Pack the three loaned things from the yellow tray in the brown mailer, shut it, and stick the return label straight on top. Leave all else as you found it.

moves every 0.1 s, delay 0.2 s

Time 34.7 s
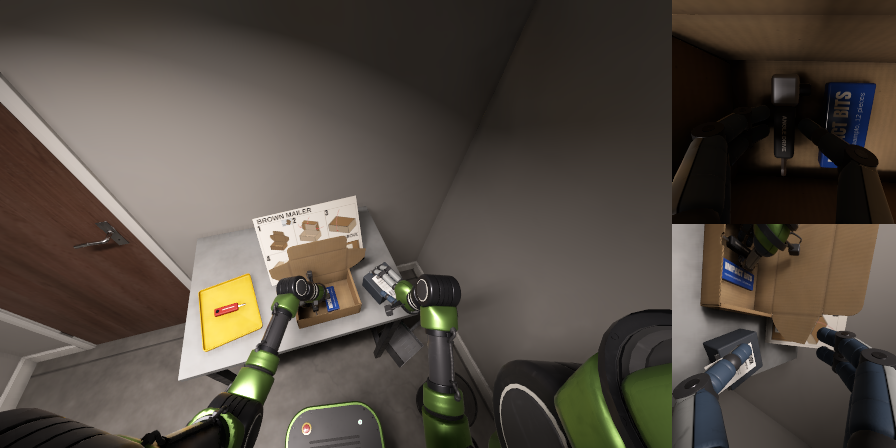C548 R533673342449556566466417544072t500455646i512544646m488544646e550657232 L476725351490598519598506520032t500525645i512476646m488477646e445657253

L481448490499487501500
L464455483499476501500i500493500m500493500
L449466478499467501500t500503501
L436479476499461501500m500498500
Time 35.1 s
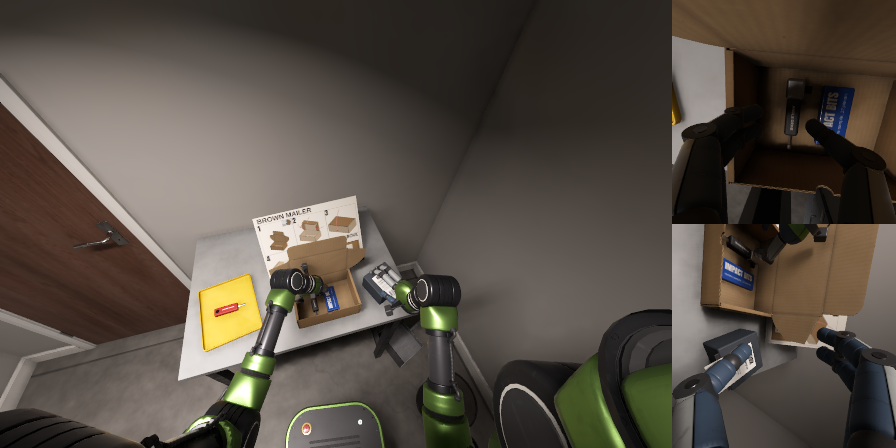C548 R533673342449556566466417544072t500455646i512544646m488544646e550657232 L470708349487598517594507533051t500534645i512467646m488467646e444658248

L429487478499459501500
L424494482499458501500
L422498486500458501500
L421502492500460501500
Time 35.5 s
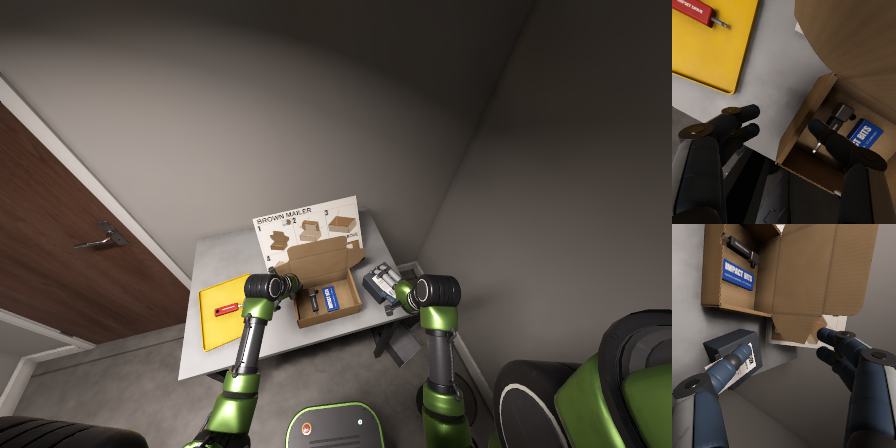C548 R533673342449556566466417544072t500455646i512544646m488544646e551657232 L450703342481598509573507568053t500536646i512466646m488465646e442658240

L421503497501461501500
L421505502501462501500
L421507506501463502500
L426510508501466502500
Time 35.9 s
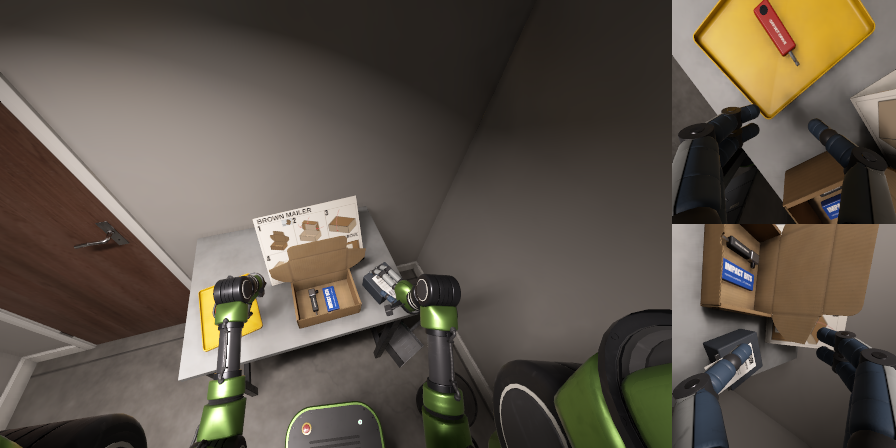C548 R533673342449556566466417544072t500455646i512544646m488544646e551657232 L419703339480598498527507596053t500536646i512466646m488465646e441658239

L434513509501470502500
L451517507502479501500
L468520505501487501500
L485520502501494501500
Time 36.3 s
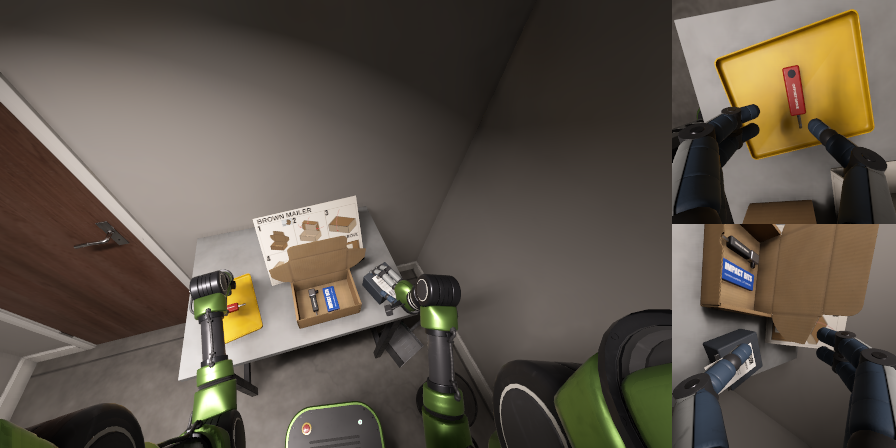C548 R533673342449556566466417544072t500455646i512544646m488544646e551657232 L398707341480598492492506599053t500536646i512466646m488465646e439658246

L494515501
L500509499
hold
hold
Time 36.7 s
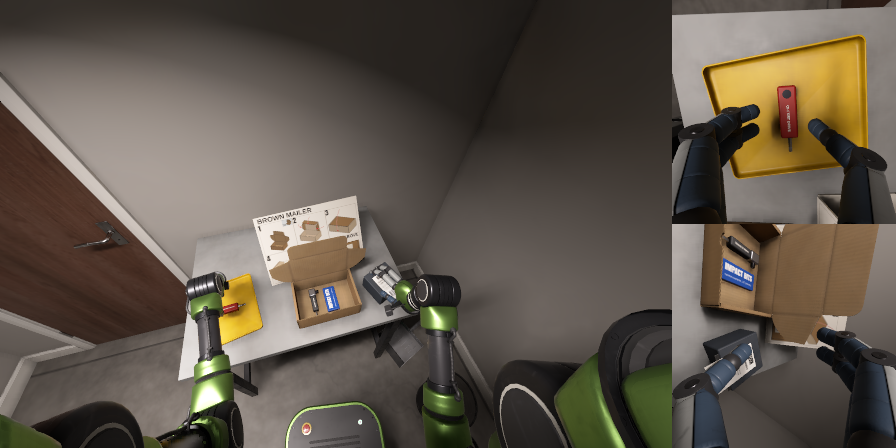C548 R533673342449556566466417544072t500455646i512544646m488544646e551657232 L392713343481598491484505599053t500536646i512466646m488465646e437657249

hold
L500506500t500496499i500504500m500504500
L501514501500499500500t500497499i500502500m500502500
L501524502t500491498i500506499m500506499
L502530503t500499500i500501500m500501500
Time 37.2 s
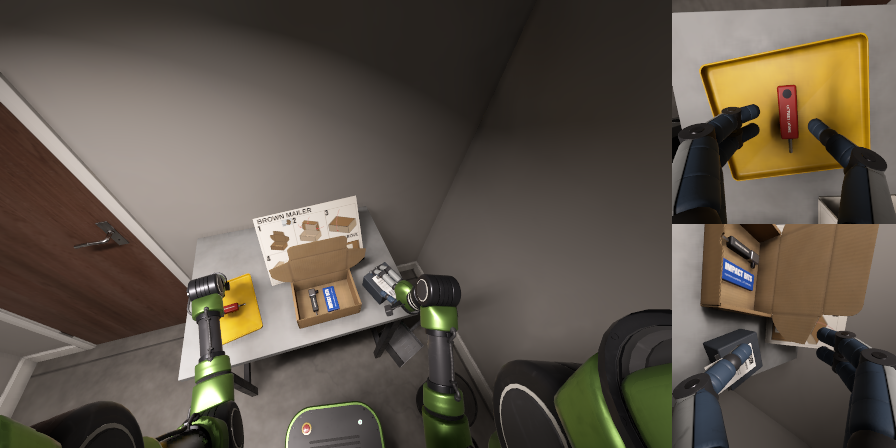C548 R533673342449556566466417544072t500455646i512544646m488544646e551657232 L392715343480598492484505599050t500534645i512467646m488467646e437657250

L501530502t500493499i500506499m500506499
L501525500t500502501i500500501m500500501
L500516499
L501510499
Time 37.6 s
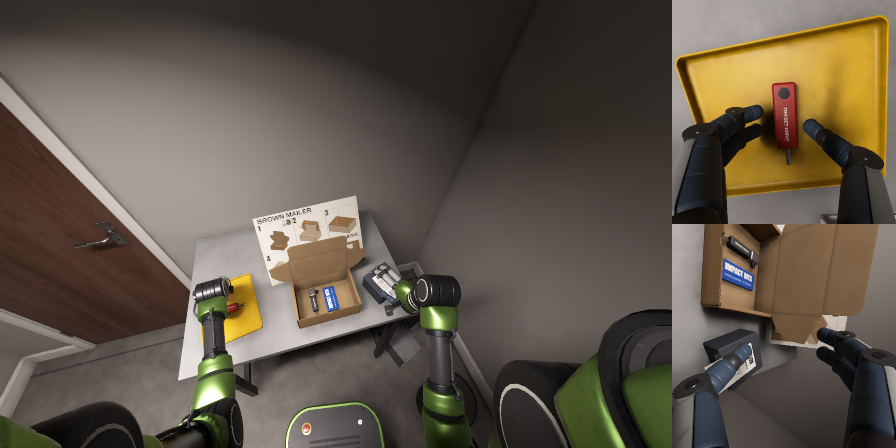C548 R533673342449556566466417544072t500455646i512544646m488544646e551657232 L392725344480598491483506598040t500528644i512471646m488471646e437657251

Li500499500
hold
hold
Lt500497501i500505500m500504500
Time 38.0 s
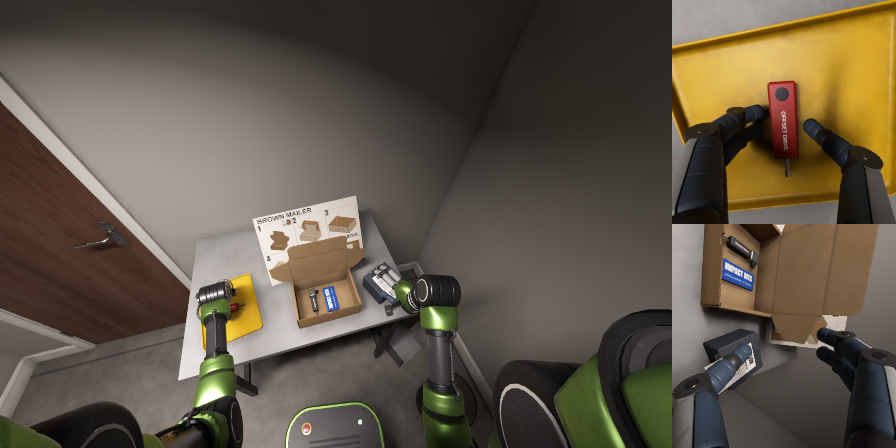C548 R533673342449556566466417544072t500455646i512544646m488544646e551657232 L392728344480598492483505598043t500530645i512470647m488469647e436657252

Lt500489501i500512500m500512500
Li500512500m500512500
Lt500497499i500502499m500502499
Lt500491497i500507498m500506498
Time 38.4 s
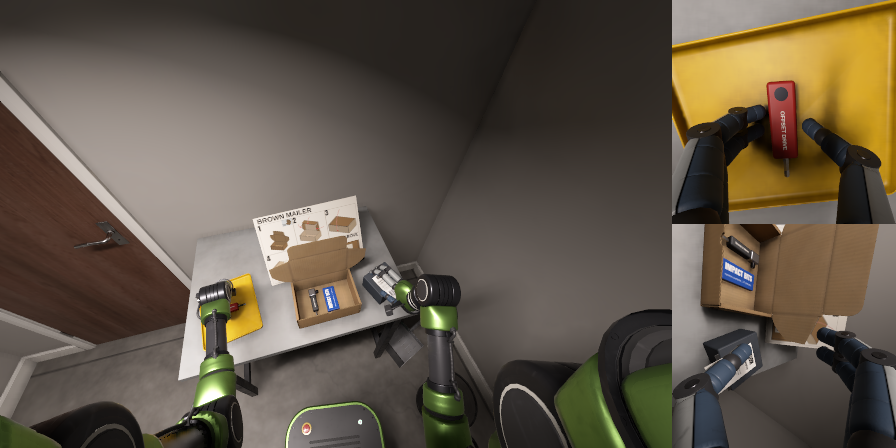C548 R533673342449556566466417544072t500455646i512544646m488544646e551657232 L392728345480598492483504598037t500528646i512474647m488473647e436657252

Lt500484494i500512496m500510496
Lt500483494i500514496m500512497
L500499498m500512496
L500495498i500514496
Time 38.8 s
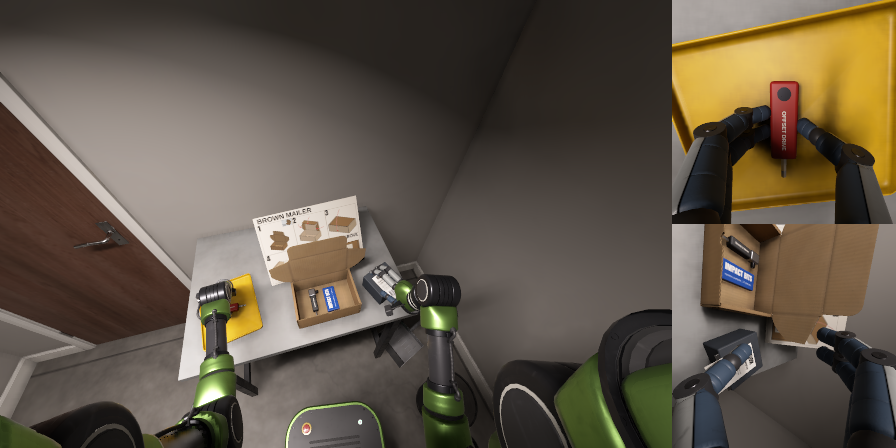C548 R533673342449556566466417544072t500455646i512544646m488544646e551657232 L392728344480598492483505598025t500521645i512478646m488480646e436657252

L500485498
L500476499t500490497i500510497m500507498
L500473499
L501477499t500489497i500511497m500508498
